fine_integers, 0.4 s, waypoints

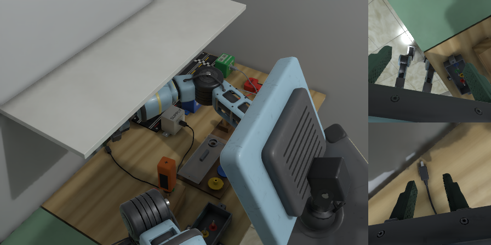R 543 -609 69, 9 -33 -94, -95 -30 1, 41. L 499 -11 276, 0 0 -100, 0 -100 0, 110. Base. Camera 528 382 1083, -17 -70 -70, -97 24 0
54287,-60871,6868,23401,-17135,4027,4071,49909,-1083,27601,-31412,-21,2,11000,0,0,0

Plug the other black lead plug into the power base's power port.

55063,-61063,6068,23389,-17175,4134,4071,49878,-1116,27690,-31418,-20,-6,11000,-33,-6,-4
